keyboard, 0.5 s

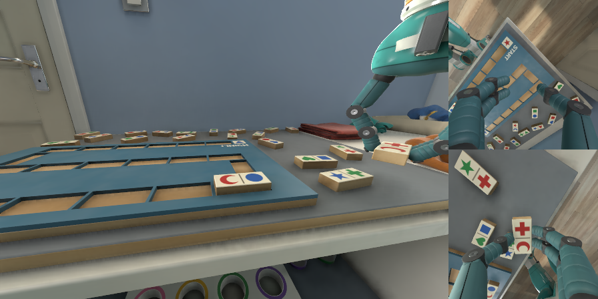R 231 54 194, 0 100 -1, 62 -1 -79, 25, tips 0 -22 145, 12 20 146, -12 20 146. L -367 -92 195, 0 100 0, -76 0 65, 44, tips 0 31 145, 12 -30 146, -12 -30 146. Base. Head 6 17. Camera 126, 0 30 96, 100 0 0

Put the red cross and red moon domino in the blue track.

R> a82 r3 s12 q44 x15
